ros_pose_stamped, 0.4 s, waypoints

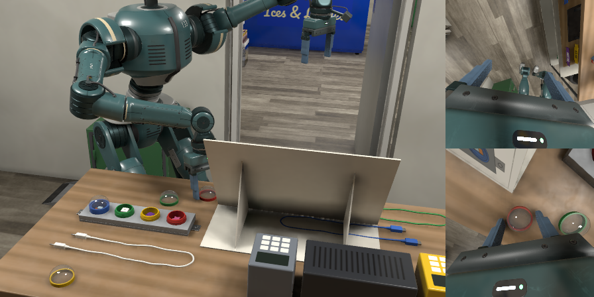R 516 -190 797, 14 -4 -99, -19 -98 1, 64. L 500 290 1095, 0 0 -100, 0 -100 0, 110. Base. Camera 1387 -963 1492, -65 62 -43, 69 73 1
right_pose: {position: {x: 0.5158, y: -0.1900, z: 0.7970}, orientation: {x: 0.993, y: -0.095, z: 0.074, w: 0.011}}
right_gripper: {position: 0.0641}
left_pose: {position: {x: 0.4996, y: 0.2900, z: 1.0949}, orientation: {x: -1.000, y: -0.001, z: 0.000, w: 0.000}}
left_gripper: {position: 0.1100}
base: {forward: 0.0000, left: 0.0000, turn_left: 0.000}

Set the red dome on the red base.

right_gripper: {position: 0.0586}
base: {forward: 0.0006, left: 0.0002, turn_left: 0.000}
